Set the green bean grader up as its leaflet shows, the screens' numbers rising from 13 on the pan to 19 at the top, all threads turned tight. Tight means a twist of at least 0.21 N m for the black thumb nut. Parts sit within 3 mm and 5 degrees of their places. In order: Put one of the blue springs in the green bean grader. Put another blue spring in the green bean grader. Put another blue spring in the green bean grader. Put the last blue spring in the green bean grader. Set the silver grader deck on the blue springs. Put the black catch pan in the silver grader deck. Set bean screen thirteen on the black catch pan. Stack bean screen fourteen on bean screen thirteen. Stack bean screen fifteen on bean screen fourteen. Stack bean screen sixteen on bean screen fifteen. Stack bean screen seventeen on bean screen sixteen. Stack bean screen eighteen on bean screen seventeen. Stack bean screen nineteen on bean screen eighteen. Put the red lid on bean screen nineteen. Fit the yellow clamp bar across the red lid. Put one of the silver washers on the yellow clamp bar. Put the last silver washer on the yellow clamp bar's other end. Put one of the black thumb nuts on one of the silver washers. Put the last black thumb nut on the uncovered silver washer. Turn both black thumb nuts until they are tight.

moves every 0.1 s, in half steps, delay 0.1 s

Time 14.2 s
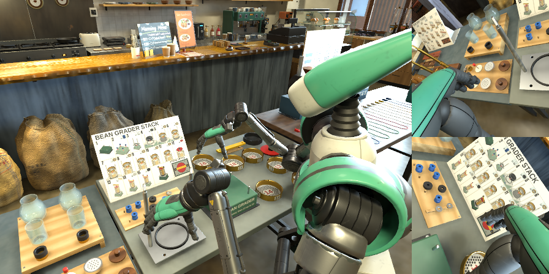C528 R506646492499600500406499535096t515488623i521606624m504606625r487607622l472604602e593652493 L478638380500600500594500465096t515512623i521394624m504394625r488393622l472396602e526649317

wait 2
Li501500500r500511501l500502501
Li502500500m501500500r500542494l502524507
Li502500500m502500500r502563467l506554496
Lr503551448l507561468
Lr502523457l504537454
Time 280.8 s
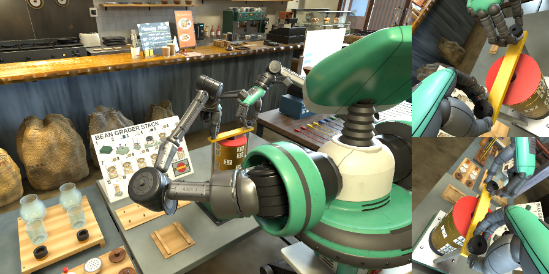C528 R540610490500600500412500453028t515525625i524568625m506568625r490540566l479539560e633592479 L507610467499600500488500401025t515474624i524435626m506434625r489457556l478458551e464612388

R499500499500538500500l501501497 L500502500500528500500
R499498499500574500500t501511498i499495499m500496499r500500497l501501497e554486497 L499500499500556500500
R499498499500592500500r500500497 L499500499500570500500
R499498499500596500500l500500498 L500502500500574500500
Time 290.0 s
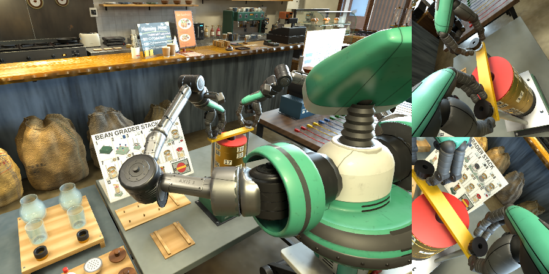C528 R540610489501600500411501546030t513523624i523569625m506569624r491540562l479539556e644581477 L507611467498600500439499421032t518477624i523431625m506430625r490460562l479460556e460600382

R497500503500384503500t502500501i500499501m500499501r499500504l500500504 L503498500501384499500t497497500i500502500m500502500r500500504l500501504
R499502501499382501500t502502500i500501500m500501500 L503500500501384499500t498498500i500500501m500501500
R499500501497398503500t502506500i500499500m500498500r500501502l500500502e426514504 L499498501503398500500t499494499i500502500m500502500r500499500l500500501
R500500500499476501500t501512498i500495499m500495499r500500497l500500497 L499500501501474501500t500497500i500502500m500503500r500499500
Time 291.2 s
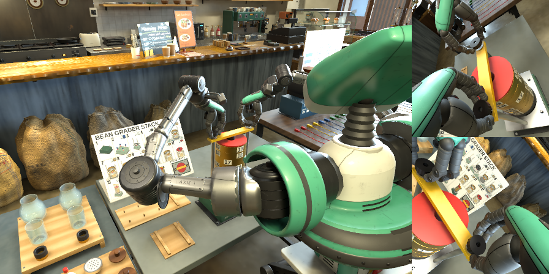C528 R541610490500600500421500561024t512526624i524567625m506564624r490540559l479539554e644578477 L507611466497600500426498433024t518474624i523435625m506434625r490459561l479460555e461602384

R494498497500608497500t501500500i500501500m500501500l500500501 L499500504499610499500t499499500i500499500m500498500l500500501
R493498499501534499500t501499500i500501500 L499500504499536499500t499501499i500498500m500498500
R494500500503448500500t500499500i500502500m500501500l500500501e537512502 L500500503499450499500i500498500m500497500r500500501
R503498500501398501500t500499500i500503500m500502499 L503498500501398499500t498501500i500498500
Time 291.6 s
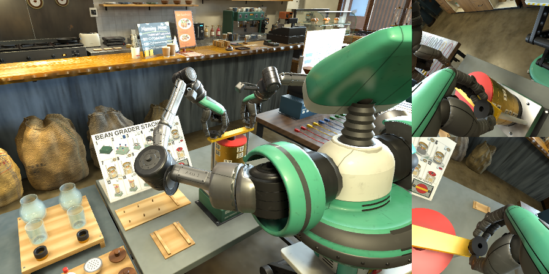C528 R540610490500600499470501595028t512524624i524568625m506566625r491540560l479539554e633571476 L506611467498600501401498488027t520475624i524433625m506432624r491459562l479461556e466602397

R506496500501384501500t500499500i500503500 L504496499503386500500m500498500
R503500503501384501500t499499499m500502500 L501498499503386497500
R499500504500386503500t501499500m500502501r500500502l500500501 L499498501503388497500
R499500504500386503500m500502501l500500502 L499500501503388497500t499500500i500498500r500500501l500500501
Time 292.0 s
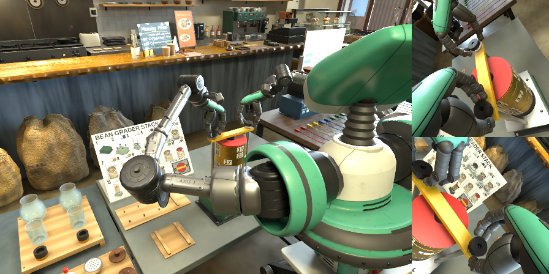C528 R540610489501600500412500548033t512522624i523571625m506568624r491540560l479539555e645579477 L507611467498600500437499422031t518477624i524432625m506430624r491460562l479460556e460601382

R500498503500386503500t503502500i500499500m501500501r500500506l500500505e463536509 L500498500501386499500t497498500i500500501m500500501r499500504l500501504e499476510
R500500500499384501500t502506500i500495500m501497500 L504498499501384499500t498499500i500502501m500503501
R500500500499386501500 L503498500501386499500i500503500
R497500500499420501500t501505499i500499499m500498499r499501500 L501498501503420500500t500496499m500501499
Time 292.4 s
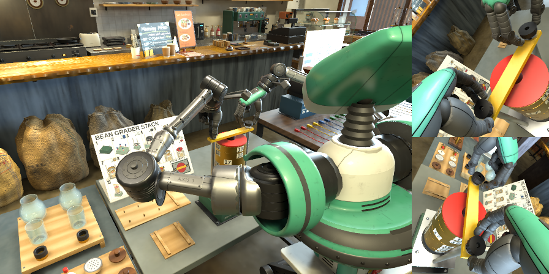C528 R540610490500600500405500468031t514523624i523570625m506569625r491540565l479539559e638587479 L507611467499600500513500401030t515476624i524431626m506430625r490460565l478461559e460597383

R499500499499464501500t501508498i500498499m500498499r500500498l500500498 L500500500501464501500t500490498i500503499m500503499r500500498l501499498
Rt500511497i499496499m500497499r500500497l501500497 L500500497499492501500t501486497i499504499m500504498r500500497
Rt499510498r500500497 Lm500504499l501499497
R499500499501502499500t500510498i500495499m500497499r500500497l501501497 L500500500497502500500i499504499r500500497l501500497
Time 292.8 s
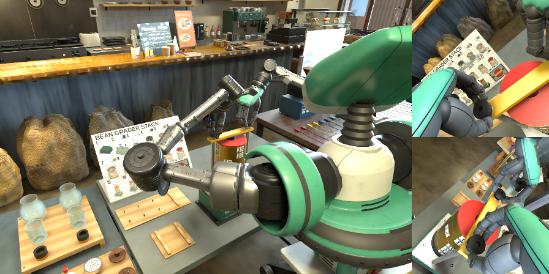C528 R540610490499600500423499437025t515526624i523568625m507566624r490540564l479539558e630589479 L507611467499600502547502412026t515474624i524434625m506433625r490460564l479461558e462596389

R499500499501532499500i500494499m500496499r500500497e527490501 L499500501497532500500r500500497
R499498499500570497500t501510498r500500497l500500498 L500500500497572500500l500500498
R499498499500592500500r500500497l500500498 L499500499499594501500r500500497l500500498
R499498499500596500500t503511497i499496499l500500498e564474492 L497500500500600500500
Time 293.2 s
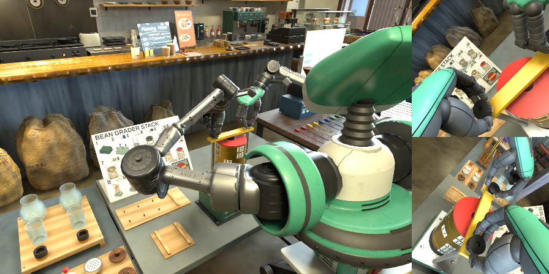C528 R540610490500600500410500457024t513526624i524567625m507564624r490540561l479540555e635588479 L507611467498600500526500403025t516474624i523434625m506433624r490460561l479461555e461596385

R499498499500596500500i499497499m499498499r500501497l500501498 L499498501500602500500t500489497r500499497l500499498
R499498499500596500500t504510498m499499500l500501498 L499498501499602499500
R499498499500596500500t504511498 L499500501499602499500e506510520
R499498499500598500500t505512498m500498500r499501499l500501499 L500500503499602499500t498488497i500504499r500499498l500499498
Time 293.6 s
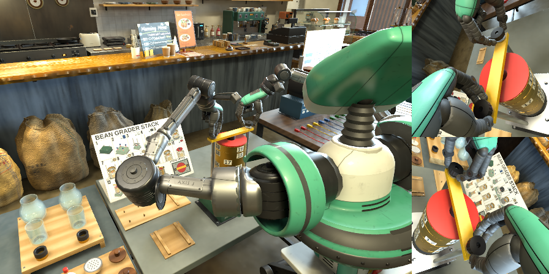C528 R540610490500600500403500524024t513526624i523566625m506564624r491541557l479541552e645582477 L507611467498600500456499410025t516474624i523434625m506433624r490459558l478460553e460600380

R496498499500598500500m500498499 L500500503500602500500
R496500499500598500500t504510498e445454494 L500500503499602499500t498490498i500503500
R496500499500598497500t502504499i500499500m500499500 L500500503499602499500t499496499i500501500m500501500r500500501l500500501
R494498500500592497500t501500500i500501500m500501500r501499500l500499500 L503500503497596500500t501500500i500499500m500499500e535486576
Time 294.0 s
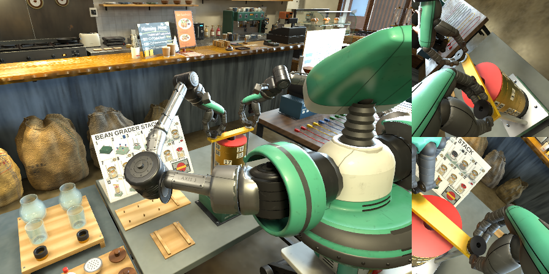C528 R541610490499600499441500581024t512526624i523566625m506565624r490541556l478542551e641573476 L507611467498600500408498461025t516475624i524435625m506434624r490458556l478459551e463602391

R494498500501528499500t501499500 L501500504500532500500t500501500i500498500m500498500e507476518
R497498500501448499500t501499500i500502500m500502500 L500500503500450500500t499501500i499498500m500497500
R501500499501398499500t502499500i500503500m500502500 L500500497500400500500t498501500i499497500m500497500
R503498500501384501500t501499500m500503500e569546506 L503498497501386499500
